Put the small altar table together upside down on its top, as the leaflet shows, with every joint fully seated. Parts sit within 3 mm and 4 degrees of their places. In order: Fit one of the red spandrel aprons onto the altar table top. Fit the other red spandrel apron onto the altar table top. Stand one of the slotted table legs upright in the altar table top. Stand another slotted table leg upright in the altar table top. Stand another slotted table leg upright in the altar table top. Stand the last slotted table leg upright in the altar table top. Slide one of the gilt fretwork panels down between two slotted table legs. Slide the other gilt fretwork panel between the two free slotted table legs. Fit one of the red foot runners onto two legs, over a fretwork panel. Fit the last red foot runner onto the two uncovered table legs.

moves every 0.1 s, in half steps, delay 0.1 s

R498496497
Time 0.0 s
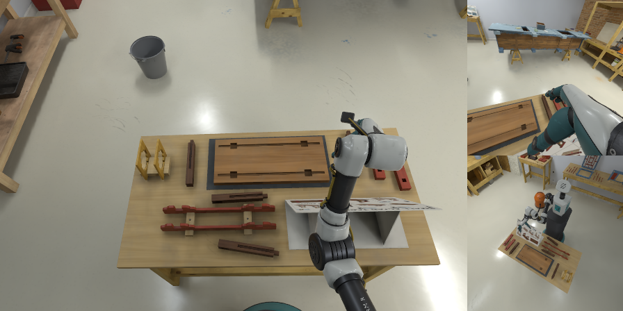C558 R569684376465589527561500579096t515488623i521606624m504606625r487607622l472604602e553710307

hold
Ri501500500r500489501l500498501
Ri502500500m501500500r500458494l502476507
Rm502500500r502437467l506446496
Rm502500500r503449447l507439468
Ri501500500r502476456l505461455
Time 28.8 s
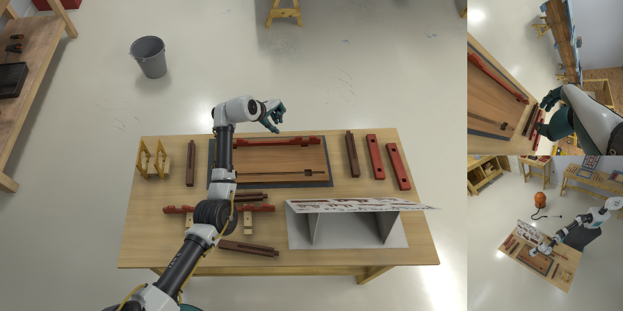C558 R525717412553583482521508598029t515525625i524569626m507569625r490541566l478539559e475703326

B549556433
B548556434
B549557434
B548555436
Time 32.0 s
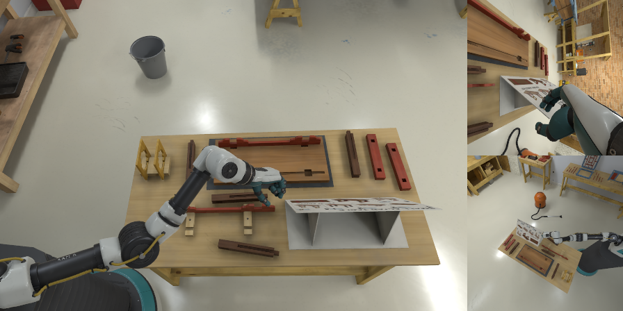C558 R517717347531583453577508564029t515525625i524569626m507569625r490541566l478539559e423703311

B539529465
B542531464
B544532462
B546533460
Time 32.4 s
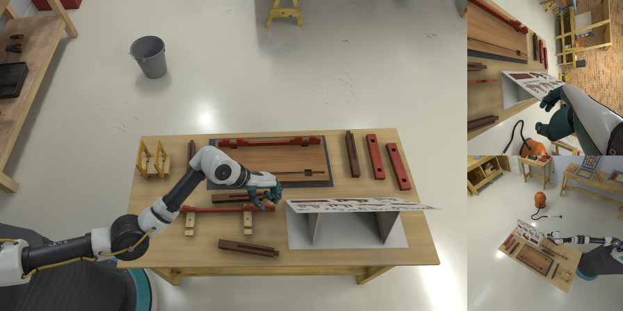C558 R513717343526583450583507555029t515525625i524569626m507569625r490541566l478539559e416703317

B549535458
B551537456
B552537455
B554539453
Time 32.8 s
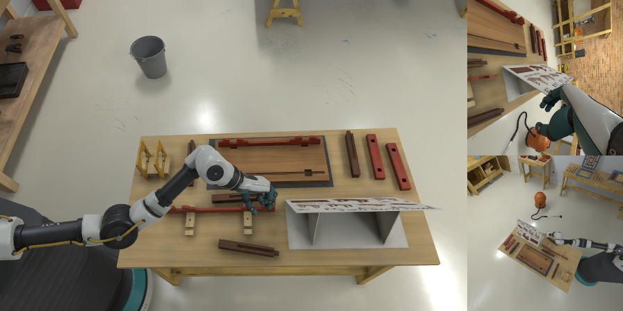C558 R508717339520583448588507546029t515525625i524569626m507569625r490541566l478539559e410703323

B556539452
B556540452
B557540451
B558541450
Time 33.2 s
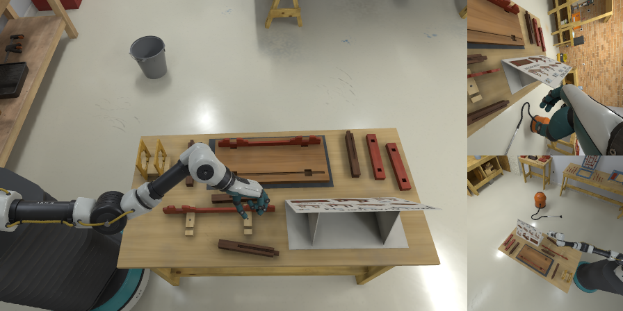C558 R502717336513583445594507534029t515525625i524569626m507569625r490541566l478539559e402703333

B558541450
B559542449
B560543448
B560542448
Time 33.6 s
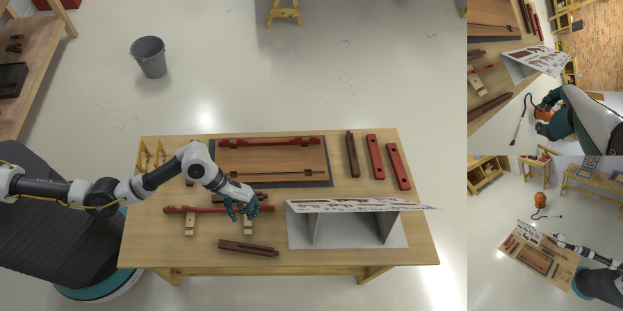C558 R494718333505583444598508520029t515525625i524569626m507569625r490541566l478539559e395703345

B559542449
B559542449
B559542449
B558541450
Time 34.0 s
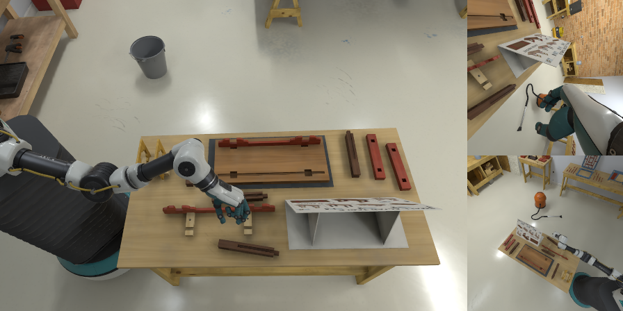C558 R485718331496583444600508503029t515525625i524569626m507569625r490541566l478539559e389703361

B557540451
B556540451
B555539453
B554538454
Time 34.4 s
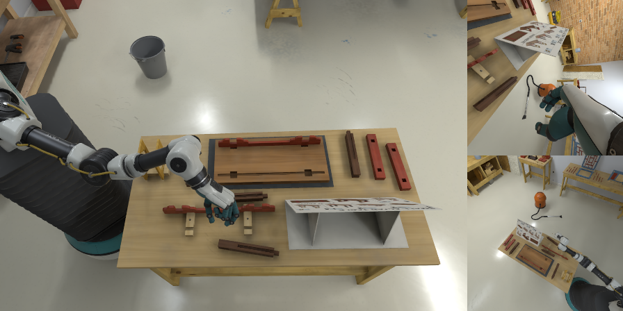C558 R477718331488583445599508489029t515525625i524569626m507569625r490541566l478539559e386703374

B552537455
B550536456
B548535458
B547534460
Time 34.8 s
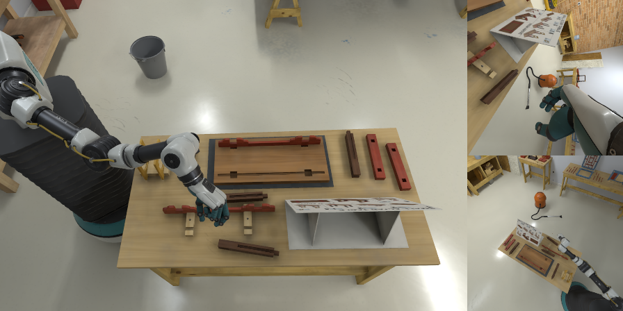C558 R471718331481583447597508478029t515525625i524569626m507569625r490541566l478539559e385703383

B545533461
B543531462
B540529465
B538527467
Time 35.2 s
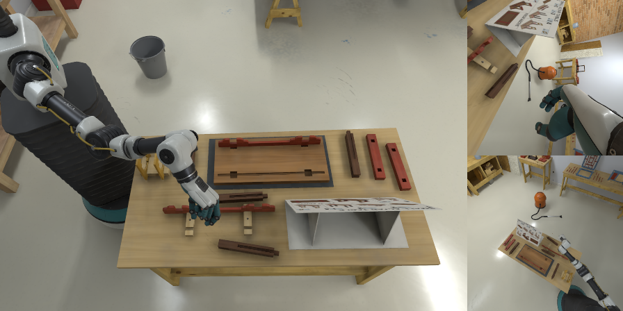C558 R465717333476583449594508467029t515525625i524569626m507569625r490541566l478539559e386703393

B535525470
B532524472
B528521475
B526520477
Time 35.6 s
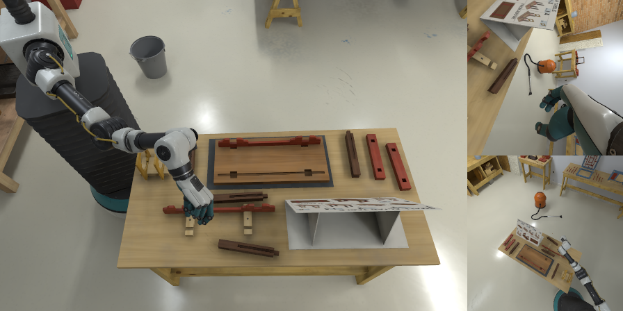C558 R461718334471583452591508459029t515525625i524569626m507569625r490541566l478539559e387703402

B524518479
B520515482
B517512485
B514511488
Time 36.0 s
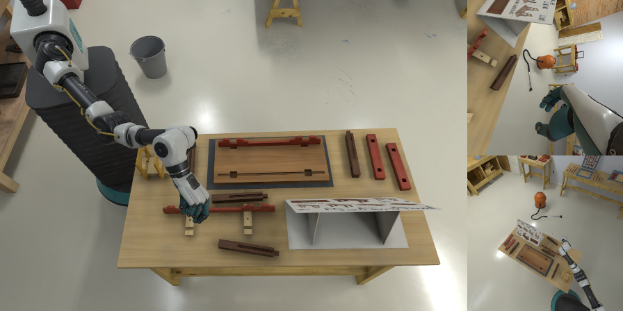C558 R457717335468583454588508453029t515525625i524569626m507569625r490541566l478539559e388703407

B511509490
B508506493
B504503496
hold
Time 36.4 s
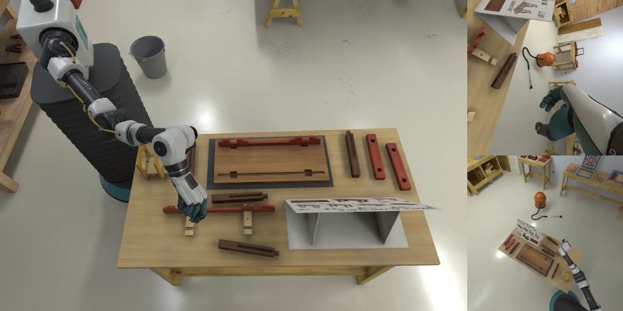C558 R456717336467583455587508451029t515525625i524569626m507569625r490541566l478539559e388703410

hold
hold
hold
hold
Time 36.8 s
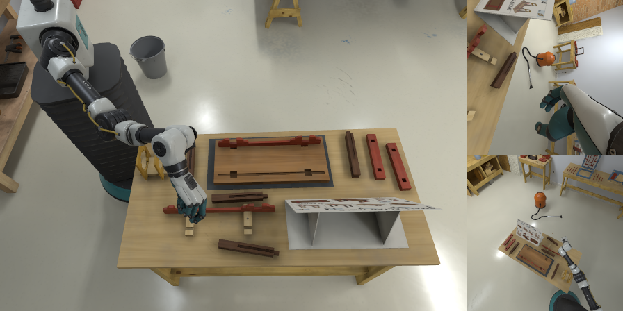C558 R455718335467583455587508450029t515525625i524569626m507569625r490541566l478539559e388703410

hold
B503501498
B506503496
B510505494
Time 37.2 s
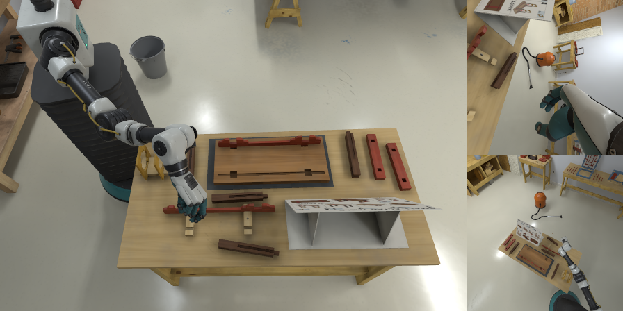C558 R455717335467583455586507450029t515525625i524569626m507569625r490541566l478539559e389703410

B514507492
B518508490
B521510487
B524511485
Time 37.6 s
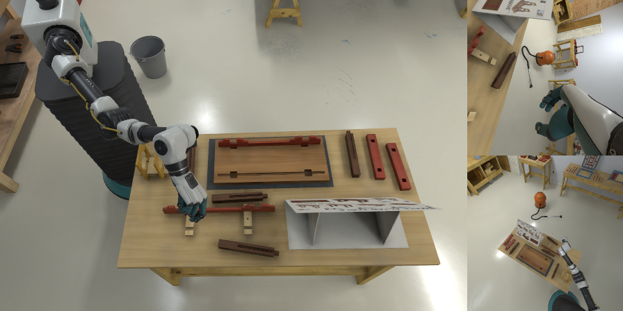C558 R456717336466583456585507448029t515525625i524569626m507569625r490541566l478539559e391703412

B528513483
B531514482
B534516479
B537517477
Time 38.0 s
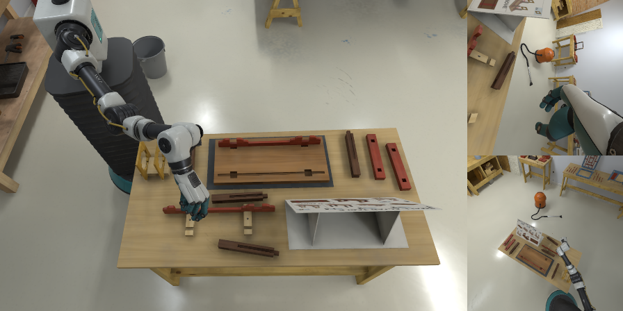C558 R457717338464583457583507444029t515525625i524569626m507569625r490541566l478539559e396703417

B540519476
B542519475
B545520473
B547521471
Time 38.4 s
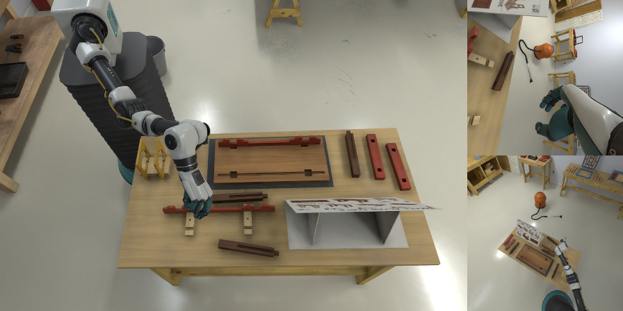C558 R459717340461583460578507438029t515525625i524569626m507569625r490541566l478539559e405703424

B550523470
B552523469
B554524468
B554524468
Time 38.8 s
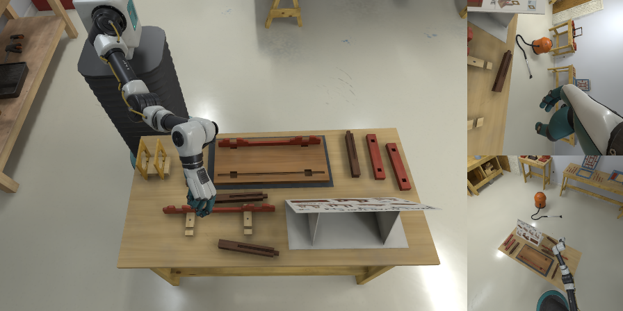C558 R461717341458583463573507432029t515525625i524569626m507569625r490541566l478539559e413703429

R496498501 B556525466
B557525465
B557525465
B558526465
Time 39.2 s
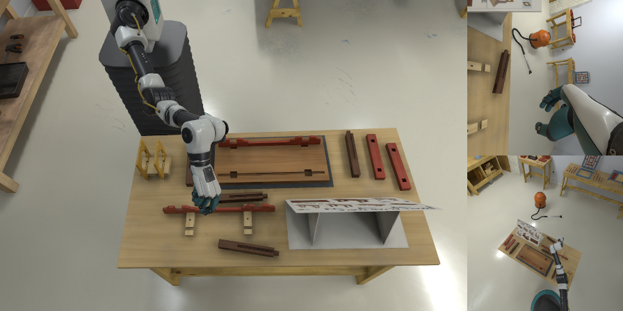C558 R464717344454583468566508426029t515525625i524569626m507569625r490541566l478539559e424703435

B557526466
B557526466
B557525466
B558525465
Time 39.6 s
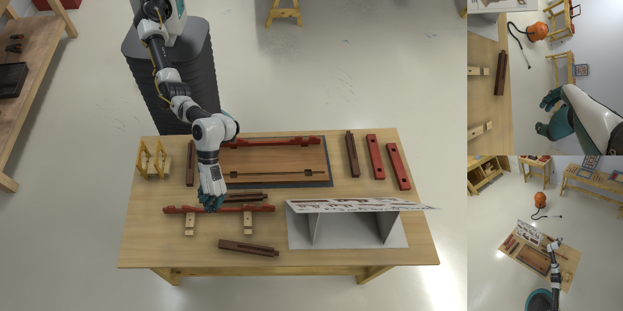C558 R468717346451583472559508419029t515525625i524569626m507569625r490541566l478539559e437703441

B556525466
B555525467
B553524468
B553524468
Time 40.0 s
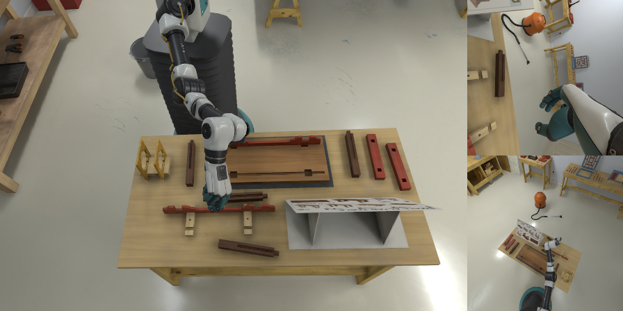C558 R472718347448583478550508414029t515525625i524569626m507569625r490541566l478539559e453703446

B550522470
B548521472
B546521472
B544520473
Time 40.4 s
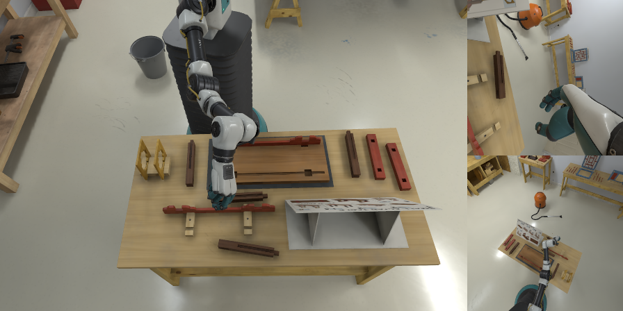C558 R475717348447583482543508410029t515525625i524569626m507569625r490541566l478539559e462703447

B541518475
B538517477
B535516479
B532515481
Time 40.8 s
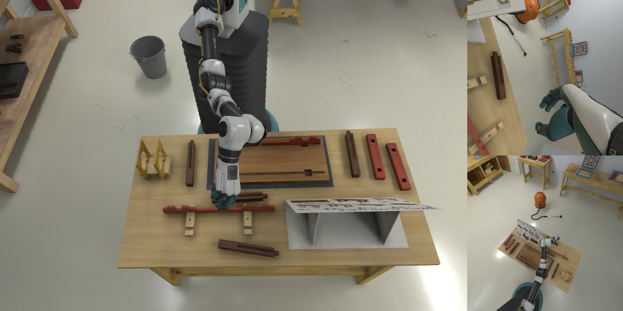C558 R477718348446583486536508407029t515525625i524569626m507569625r490541566l478539559e472703448

B528513483
B525512485
B522511486
R499496506 B518509489
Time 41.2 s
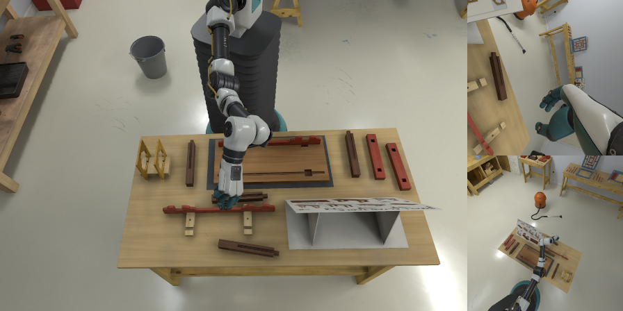C558 R479718349445583489531508405029t515525625i524569626m507569625r490541566l478539559e480703449

B515507491
B512505493
B508503495
hold
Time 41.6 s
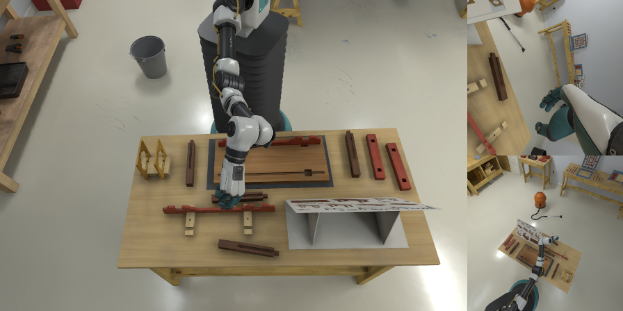C558 R480717349445583490528508404029t515525625i524569626m507569625r490541566l478539559e483703449

hold
hold
hold
hold
